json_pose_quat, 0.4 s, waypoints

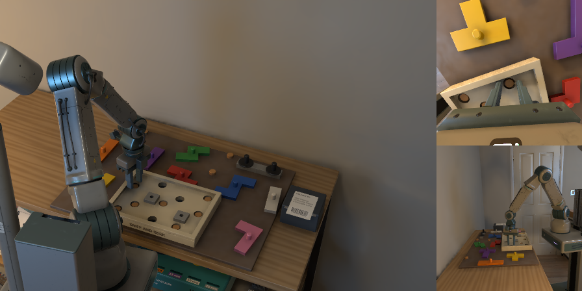R 489 45 60, 0 -1 -100, 92 -40 1, 32. Base. Camera -980 -472 1363, 79 14 -59, 21 -98 6
{"arm": {"position": [0.489, 0.045, 0.060], "rotation": [0.003, 0.835, 0.550, 0.000], "gripper": 0.032}, "base": [0.000, 0.000, 0.000]}

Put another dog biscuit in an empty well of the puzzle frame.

{"arm": {"position": [0.538, 0.055, 0.090], "rotation": [-0.008, 0.877, 0.480, 0.018]}}
